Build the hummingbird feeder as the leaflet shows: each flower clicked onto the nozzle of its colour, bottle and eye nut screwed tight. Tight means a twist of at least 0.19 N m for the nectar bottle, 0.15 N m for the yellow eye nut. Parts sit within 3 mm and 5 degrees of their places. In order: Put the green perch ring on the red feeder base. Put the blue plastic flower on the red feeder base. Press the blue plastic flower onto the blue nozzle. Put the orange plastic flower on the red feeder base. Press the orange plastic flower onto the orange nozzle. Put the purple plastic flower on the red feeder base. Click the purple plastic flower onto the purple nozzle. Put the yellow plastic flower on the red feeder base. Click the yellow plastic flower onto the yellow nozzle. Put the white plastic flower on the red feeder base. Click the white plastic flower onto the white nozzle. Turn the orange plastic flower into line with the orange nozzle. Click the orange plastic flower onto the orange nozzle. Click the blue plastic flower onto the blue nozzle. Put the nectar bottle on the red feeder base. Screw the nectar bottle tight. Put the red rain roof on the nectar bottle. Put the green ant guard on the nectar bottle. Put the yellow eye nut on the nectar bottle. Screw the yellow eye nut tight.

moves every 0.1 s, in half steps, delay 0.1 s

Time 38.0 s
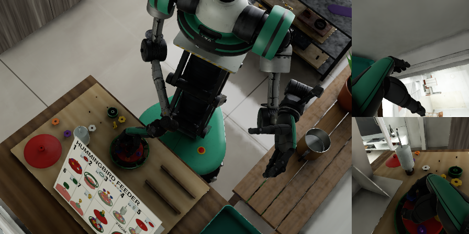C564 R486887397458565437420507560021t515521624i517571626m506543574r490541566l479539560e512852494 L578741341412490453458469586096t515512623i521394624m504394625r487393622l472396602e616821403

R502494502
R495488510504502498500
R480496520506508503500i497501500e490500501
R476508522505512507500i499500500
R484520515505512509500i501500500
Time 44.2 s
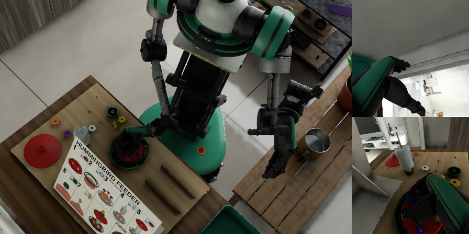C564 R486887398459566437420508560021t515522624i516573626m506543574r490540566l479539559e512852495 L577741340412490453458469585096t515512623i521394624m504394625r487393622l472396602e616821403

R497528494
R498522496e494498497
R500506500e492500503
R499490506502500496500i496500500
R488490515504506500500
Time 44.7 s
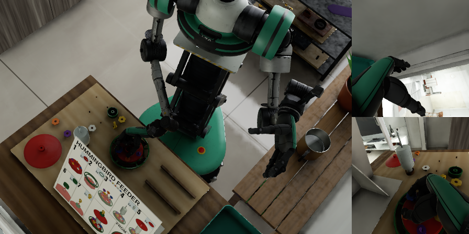C564 R486887397458566437420506560021t515522624i517572625m506543574r490540566l479539559e511851495 L578741341412490453458469585096t515512623i521394624m504394625r487393622l472396602e616821403

R478500522506512505500i497500500
R480514518505512507500i500501500
R489524509505510507500i501500500
R496518504504506504500
hold
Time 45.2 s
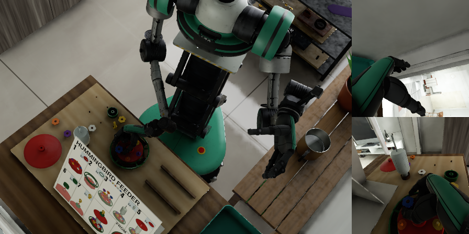C564 R482890401451567444425500566021t515522624i515573625m506543574r490540566l479539559e512851493 L577741340412490453458469585096t515512623i521394624m504394625r487393622l472396602e616821403

hold
hold
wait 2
Rt500505500i500495500
hold
Ri500495500
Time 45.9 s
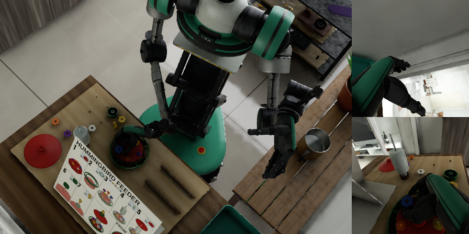C564 R482890401450567444425500566018t515524624i515570626m506543574r490540566l479539559e512851493 L577741340412490453458469585096t515512623i521394624m504394625r487393622l472396602e616821403

Rt500499500i500495500
Rt500502499i500497499
Rt501509498i501491498m500500498r500500499l500500499
Rt502517496i502487496m500500497r500500497l500500497
Rt502518495i502484495m500500497
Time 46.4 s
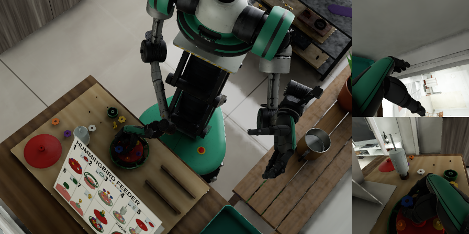C564 R482890401450567444425500566015t515525624i515566625m506543573r490540565l479540559e512851493 L577741340412490453458469585096t515512623i521394624m504394625r487393622l472396602e616821403

R500498500m500500497r500500497l501500497
R500494500t501517496m500500497r500500497
R500492500502502500500m500500497l501501498
Rm500500497r500500497l500500498
hold
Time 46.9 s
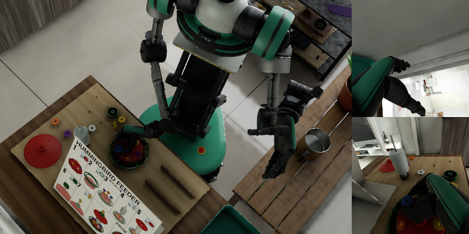C564 R482889401450567445426499567014t515526624i515566625m506543569r490540561l479540555e512851493 L577741340412490453458469585096t515512623i521394624m504394625r487393622l472396602e616821403

Rm500500497r500501497l500500498
hold
R500492502m500500497l500501498
R500482502
R500480500m500501498r500501499l500501499
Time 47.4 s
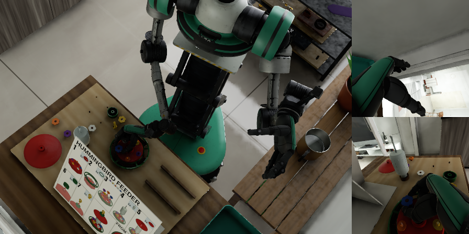C564 R482887401450567445426499567013t515526624i515566625m506543564r490541557l478541552e512851493 L577741340412490453458469585096t515512623i521394624m504394625r487393622l472396602e616821403

R500490500
hold
Rm500501500r500501499
hold
R500502500498500502500
R502508500494500503500
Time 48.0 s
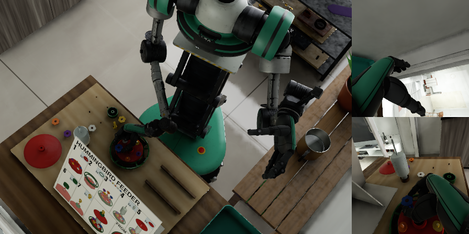C564 R482886401450567445426499567014t515526624i515566625m506545563r490542556l478541551e512851493 L577741340412490453458469585096t515512623i521394624m504394625r487393622l472396602e616821403

R502516500494500503500
R502520500
R500516500
hold
hold
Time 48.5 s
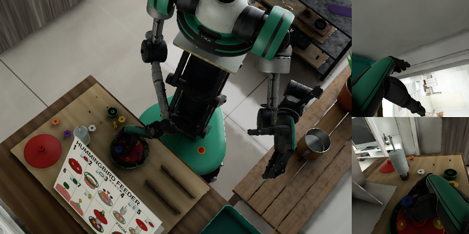C564 R482890401448564443426500567014t515526624i515566625m506545563r490542556l478541551e513851493 L577741340412490453458469585096t515512623i521394624m504394625r487393622l472396602e616821403

hold
Rt500508498i501492498
Rt500501500i500499500
Rt500499500i500501500
Rt500499500i500501500
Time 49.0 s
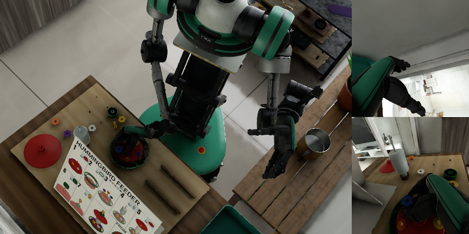C564 R482890401449564443426500567017t515525624i515568625m506545563r490542556l478541551e513851494 L577741340412490453458469585096t515512623i521394624m504394625r487393622l472396602e616821403

Rt500498500i500502500
Rt500497500i500502500
Ri500503500
Rm500499504r500500503l500500502
Rm500500506r500499504l500499503
Rm500500506r500498507l501498506
R500498500m500500506
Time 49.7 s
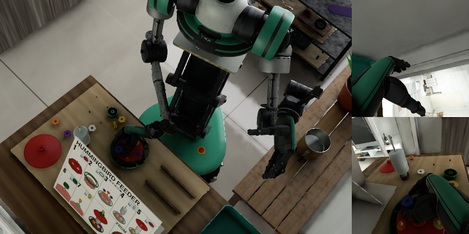C564 R482890401449564443426500567021t514522624i515572625m506545568r490541559l478541554e513851494 L577741340412490453458469585096t515512623i521394624m504394625r487393622l472396602e616821403

R500496500m500499504r500499504l500500503
R502490500500498498500m500499504l500500502
R502482498498494496500m500500502r500500502l500500502
R509480493497490492500
R522486484495486489500m500500501
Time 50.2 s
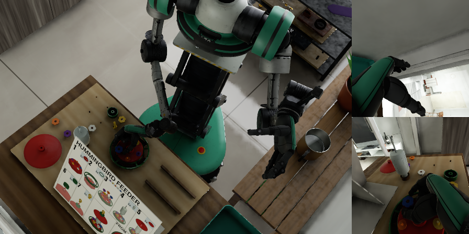C564 R482887401452565441424502565021t514521624i515572625m506544573r490540565l479539559e512852495 L577741340412490453458469585096t515512623i521394624m504394625r487393622l472396602e616821403

R522496480495488491500
R513508487498494496500
R501516494e495498493
R496526496
R495528493
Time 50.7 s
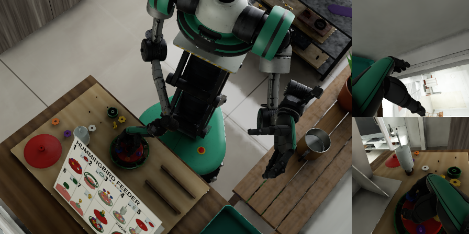C564 R486887398458565437420507560021t515521624i516572625m507543574r490540566l479539559e511852495 L578741341412490453458469585096t515512623i521394624m504394625r487393622l472396602e616821403

R498526496
R500514498i498502501
R502496502
R495488510502502496500i497502501
R480494520506510503500i497502500
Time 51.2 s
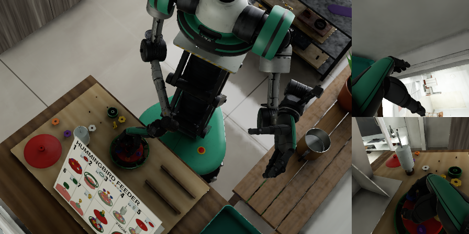C564 R486887397458565437420506560021t515521624i517572626m507543574r490540566l479539559e512852495 L577741340412490453458469585096t515512623i521394624m504394625r487393622l472396602e616821403

R476508522507512507500i499500500
R484520515505512509500
R495522508503508506500i501499500
R500512502502504502500
hold
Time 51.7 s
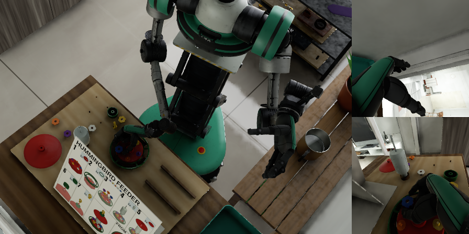C564 R482890402450566444425499567021t515521624i515573626m507543574r490540566l479539559e512851493 L577741340412490453458469585096t515512623i521394624m504394625r487393622l472396602e616821403

hold
hold
Rt501505500i500493499
hold
Rt500505500i500494500
Rt500501500i500499500
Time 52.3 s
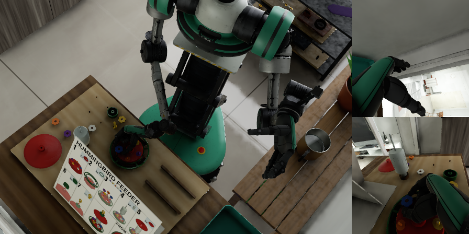C564 R482890401450566444426500567016t515524624i515568625m507543574r490540566l479539559e512851493 L577741340412490453458469585096t515512623i521394624m504394625r487393622l472396602e616821403

Rt501507498i501494498m500500499
Rt501513496i502487496m500500497r500500497l500500497
Rt501517495i502484495l501500497
Rm500500497r500500497
R500496500m500500497r500500497l501501498
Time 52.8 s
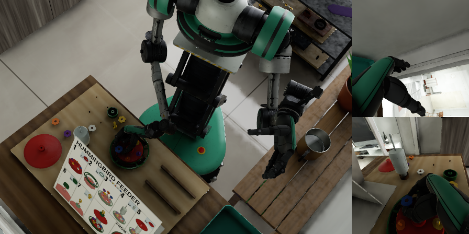C564 R482890401450566444426500567014t515526624i515566625m507543572r490540563l479539557e512851493 L577741340412490453458469585096t515512623i521394624m504394625r487393622l472396602e616821403

R498492500m500500497l500500498
R498492500502502500500m500500497r500500497l500500498
Rm500500497r500500497l500500498
R500498500500500500500
Rm500500497r499501498l500501498
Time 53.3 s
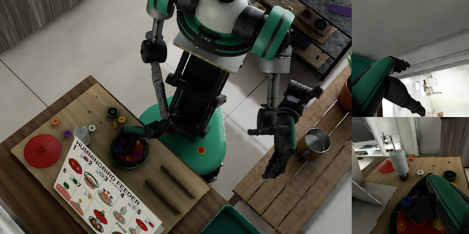C564 R482889401449567446426499567014t515526624i515566625m507544567r491540559l479540553e512851493 L577741340412490453458469585096t515512623i521394624m504394625r487393622l472396602e616821403

hold
R500492500
R500482500m500501498r500501499l500501499
R500480500
hold
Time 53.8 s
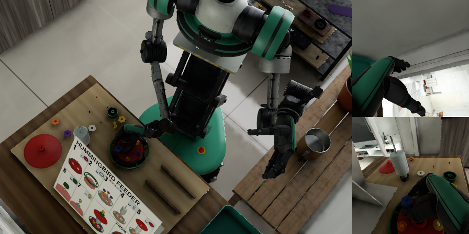C564 R482887401450567445426499567014t515526624i515566625m507544563r490541557l478541552e512851493 L577741340412490453458469585096t515512623i521394624m504394625r487393622l472396602e616821403

Rr500502499
hold
hold
R502506500498500502500
R504514500495500506500
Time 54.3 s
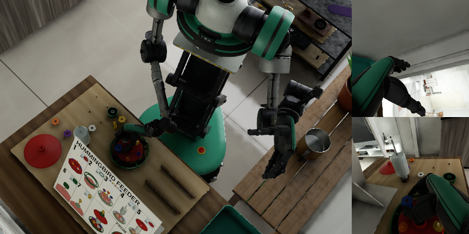C564 R482886401449566445426499567014t515526624i515566625m507545563r490543556l478542551e512851493 L577741340412490453458469585096t515512623i521394624m504394625r487393622l472396602e616821403

R504520500
R502518500
R500510500
R500504500
hold
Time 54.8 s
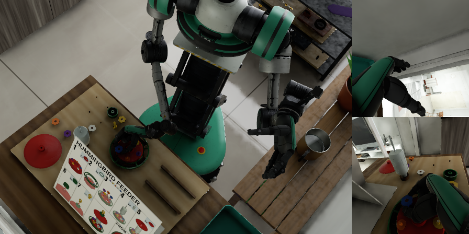C564 R482890401448564444426499567014t515526624i515566625m507545563r490543556l478542551e513851493 L577741340412490453458469585096t515512623i521394624m504394625r487393622l472396602e616821403

hold
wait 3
R502498500
hold
hold
hold
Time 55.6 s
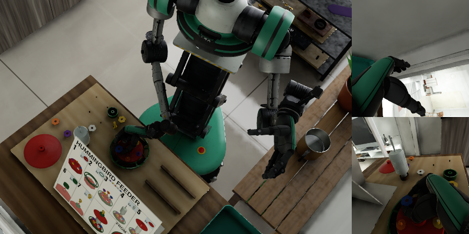C564 R482890401448564444426499567014t515526624i515566625m507545563r490543556l478542551e513851493 L577741340412490453458469585096t515512623i521394624m504394625r487393622l472396602e616821403

Rt500508498i501492498
Rt499500500i500499500
R500498500t500499500i500501500
Rt500498500i500501500
Ri500502500
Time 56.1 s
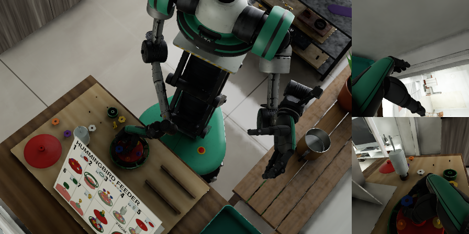C564 R482890401448564444426499567017t514525624i515568625m507545563r490543556l478542551e513851493 L577741340412490453458469585096t515512623i521394624m504394625r487393622l472396602e616821403

Rt500498500
hold
Ri500502500m500499505r500499502l500500502
Rm500499506r500498506l500499503
R500496500t501499500m499500507r500499504
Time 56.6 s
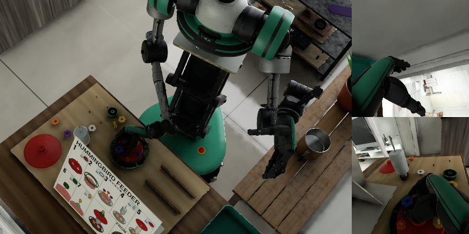C564 R482890401448564444426499567019t514523624i515571625m507544566r490542557l478542552e513851493 L577741340412490453458469585096t515512623i521394624m504394625r487393622l472396602e616821403

R500490498500498498500m499500506r500497504l501498505
R502482498499494494500i500501500m500500502r500498504l500499503
R509482493495490491500m500500502l500500503e487504513
R520486484495486489500m500500502l500500502
R520494482495488489500r500501501
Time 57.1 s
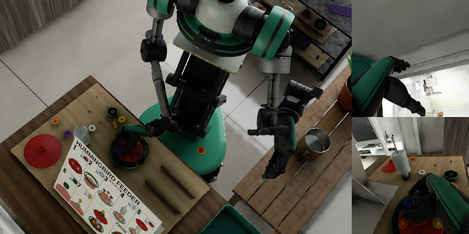C564 R484887400454565440423504563021t515522624i515573625m506543572r490539564l478540558e511852495 L577741340412490453458469585096t515512623i521394624m504394625r487393622l472396602e616821403

R511508489m500500502r500501501
R503518494r500501501l501500501
R499524494r500500501
R497528494500498498500
Rl500499500
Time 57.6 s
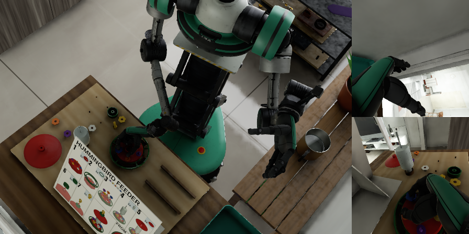C564 R486887398458565437421507560021t515522624i516573625m506543574r490540565l479540559e512852494 L578741341412490453458469586096t515512623i521394624m504394625r487393622l472396602e616821403

R498514498i498499501
R502494502
R495488510504502498500i497499501
R482494518506508505500i497500500
R476506520505512507500i499500500
